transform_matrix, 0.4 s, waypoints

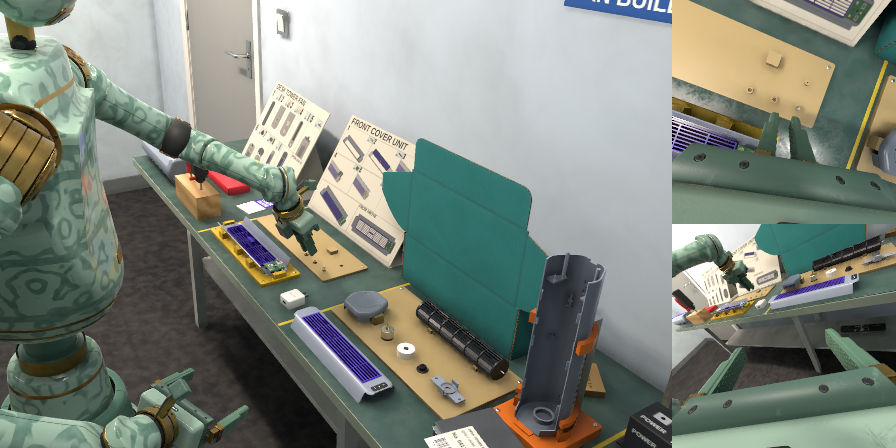R 295 -255 74, 66 71 -25, 68 -71 -20, 110. L 557 222 71, 37 19 -91, 43 -90 -1, 16. Base. Camera 279 -1115 814, 22 87 -44, 97 -24 2
right matrix: 0.315 0.680 0.662 0.295 0.040 -0.706 0.707 -0.255 0.948 -0.197 -0.249 0.074; gripper: 0.110
left matrix: 0.821 0.432 0.373 0.557 0.390 -0.902 0.186 0.222 0.417 -0.008 -0.909 0.071; gripper: 0.016
base: 0.000 0.000 0.000

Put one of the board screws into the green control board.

right matrix: 0.315 0.681 0.662 0.295 0.040 -0.706 0.707 -0.255 0.948 -0.196 -0.249 0.074
left matrix: 0.902 0.154 0.404 0.587 0.140 -0.988 0.064 0.213 0.409 -0.001 -0.913 0.065
